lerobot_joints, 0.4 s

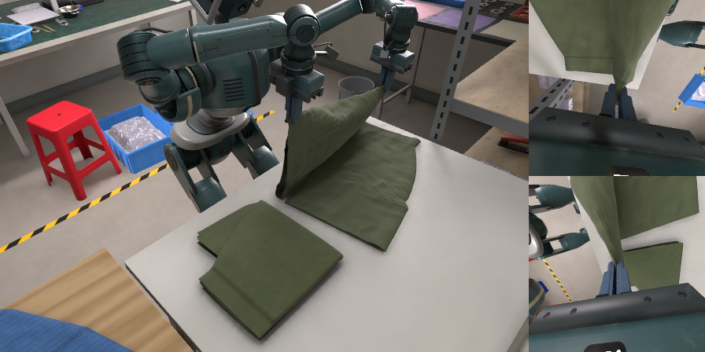R joints 134 29 -109 90 -47 98 -34, 414 -125 1063, -10 1 -99, 99 1 -10, 3. L joints 132 63 -118 110 -66 99 -47, 381 309 962, -11 0 -99, -99 1 11, 7. Torso joints 268. Base. Camera 940 -687 1525, -58 51 -63, 69 72 -4
{"right_j1.pos": 133.9, "right_j2.pos": 29.4, "right_j3.pos": -109.0, "right_j4.pos": 90.2, "right_j5.pos": -47.4, "right_j6.pos": 97.9, "right_j7.pos": -34.0, "right_grip.pos": 2, "left_j1.pos": 132.1, "left_j2.pos": 63.2, "left_j3.pos": -117.6, "left_j4.pos": 109.9, "left_j5.pos": -65.6, "left_j6.pos": 98.8, "left_j7.pos": -47.1, "left_grip.pos": 6, "t1.pos": 267.6, "forward.pos": 0.0, "left.pos": 0.0, "turn_left.pos": 0.0}

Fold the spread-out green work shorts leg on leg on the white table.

{"right_j1.pos": 136.8, "right_j2.pos": 31.4, "right_j3.pos": -108.9, "right_j4.pos": 97.3, "right_j5.pos": -44.9, "right_j6.pos": 95.9, "right_j7.pos": -29.8, "right_grip.pos": 4, "left_j1.pos": 135.1, "left_j2.pos": 68.6, "left_j3.pos": -117.8, "left_j4.pos": 116.7, "left_j5.pos": -65.3, "left_j6.pos": 100.9, "left_j7.pos": -44.5, "left_grip.pos": 4, "t1.pos": 268.6, "forward.pos": 28.6, "left.pos": -4.8, "turn_left.pos": -0.1}
